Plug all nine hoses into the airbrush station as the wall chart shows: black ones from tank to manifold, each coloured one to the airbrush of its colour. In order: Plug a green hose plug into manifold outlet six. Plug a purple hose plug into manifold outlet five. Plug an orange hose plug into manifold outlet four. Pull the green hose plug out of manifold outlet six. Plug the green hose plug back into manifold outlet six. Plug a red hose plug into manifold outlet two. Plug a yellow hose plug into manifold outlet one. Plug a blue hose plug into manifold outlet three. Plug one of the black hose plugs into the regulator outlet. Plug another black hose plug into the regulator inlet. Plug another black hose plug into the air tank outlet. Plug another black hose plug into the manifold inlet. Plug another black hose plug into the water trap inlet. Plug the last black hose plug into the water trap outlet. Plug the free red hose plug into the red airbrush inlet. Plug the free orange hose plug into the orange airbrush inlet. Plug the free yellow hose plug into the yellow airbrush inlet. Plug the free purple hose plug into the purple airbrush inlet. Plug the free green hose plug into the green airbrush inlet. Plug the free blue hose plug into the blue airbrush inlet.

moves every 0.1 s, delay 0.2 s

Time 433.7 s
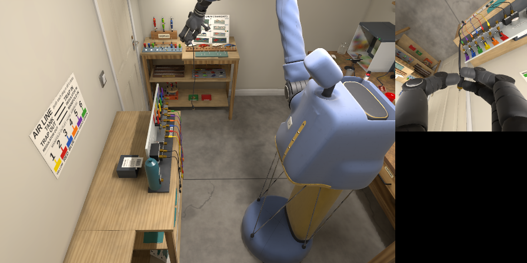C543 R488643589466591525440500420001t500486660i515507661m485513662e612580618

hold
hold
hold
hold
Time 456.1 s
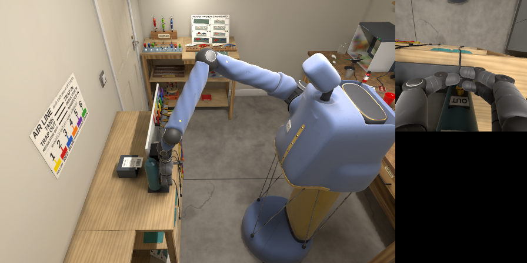C543 R461786459498600500505500400001t500486660i515507661m485513662e514648543

hold
hold
hold
hold
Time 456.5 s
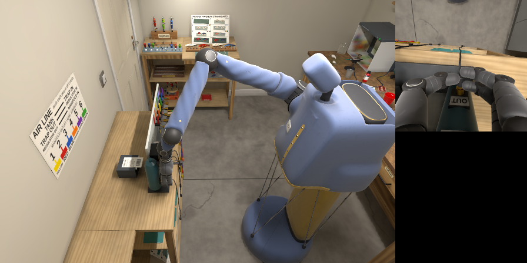C543 R461786459498600500505500400001t500486660i515507661m485513662e514648543

hold
hold
hold
hold
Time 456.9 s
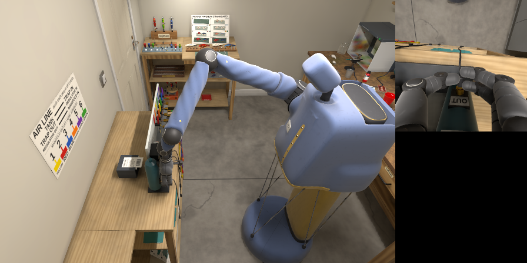C543 R461786459498600500505500400001t500486660i515507661m485513662e514648543

hold
hold
hold
hold
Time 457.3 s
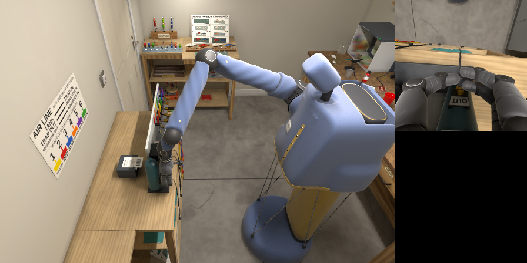C543 R461786459498600500505500400001t500486660i515507661m485513662e514648543

hold
hold
hold
hold
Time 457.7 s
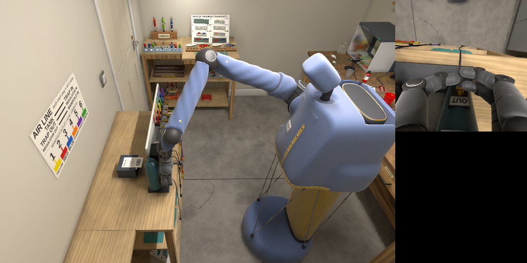C543 R461786459498600500505500400001t500486660i515507661m485513662e514648543

hold
hold
hold
hold
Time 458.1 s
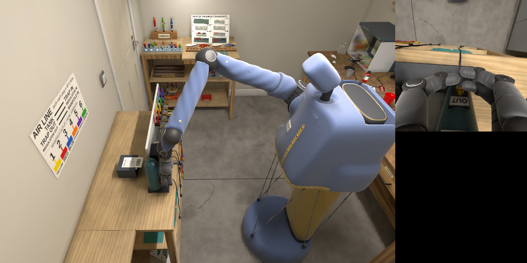C543 R461786459498600500505500400001t500486660i515507661m485513662e514648543

hold
hold
hold
hold
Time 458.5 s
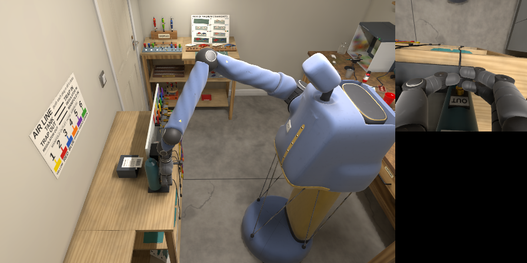C543 R461786459498600500505500400001t500486660i515507661m485513662e514648543

hold
hold
hold
hold
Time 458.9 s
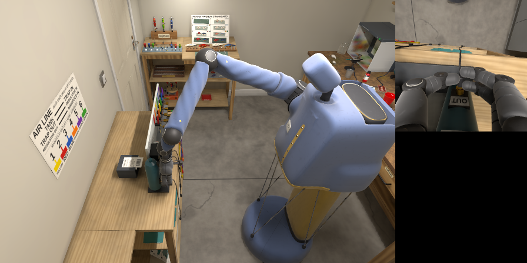C543 R461786459498600500505500400001t500486660i515507661m485513662e514648543

hold
hold
hold
hold
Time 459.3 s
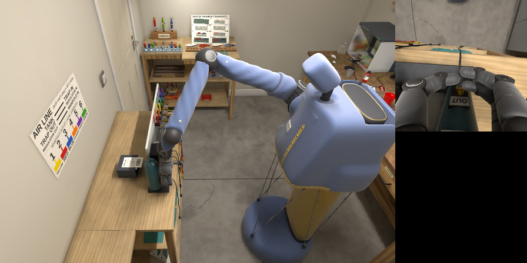C543 R461786459498600500505500400001t500486660i515507661m485513662e514648543

hold
hold
hold
hold
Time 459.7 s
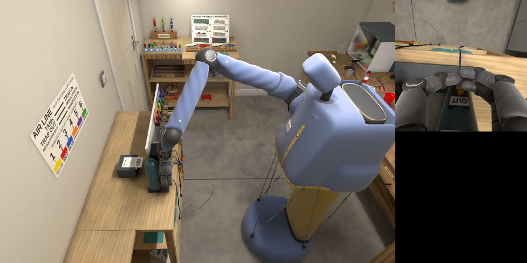C543 R461786459498600500505500400001t500486660i515507661m485513662e514648543

hold
hold
hold
hold
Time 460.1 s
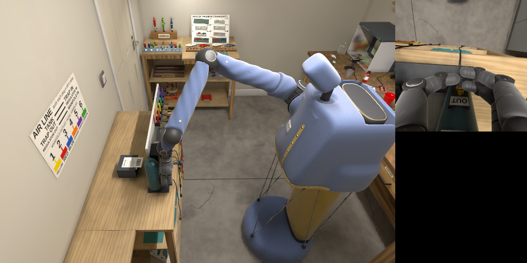C543 R461786459498600500505500400001t500486660i515507661m485513662e514648543

hold
hold
hold
hold
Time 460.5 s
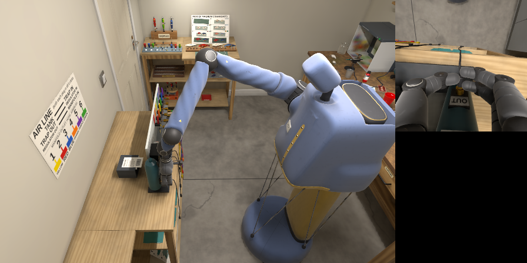C543 R461786459498600500505500400001t500486660i515507661m485513662e514648543

hold
hold
hold
hold
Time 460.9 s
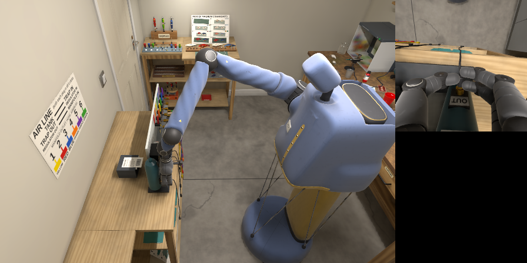C543 R461786459498600500505500400001t500486660i515507661m485513662e514648543

hold
R499498499
R501498499t500515489i500490492m500487491
Rt500503495i500503497m500498496
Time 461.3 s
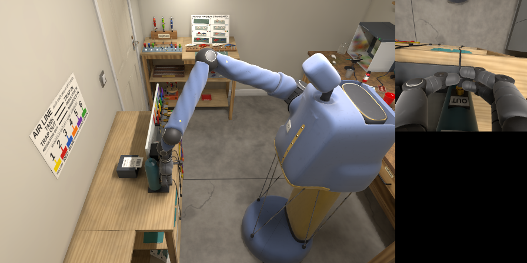C543 R461786459498600500505500400001t500486660i515507661m485513662e514648543

Rt500493499i500512499m500506498
R501498498t500491499i500514499m500508499
Rt500491500i500513500m500508500
R502499499t500496500i500506500m500504500
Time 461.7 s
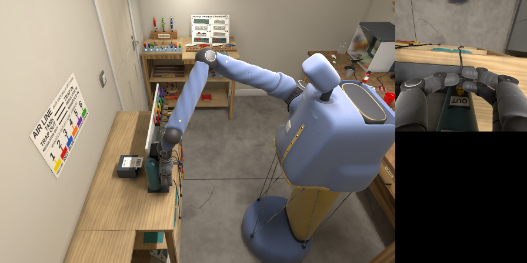C543 R461786459498600500505500400005t500485658i515511660m485514660e514648543

R503498499i500501500m500501500
R508491499
R516483499t500501500
R533480499501500500500e508483508
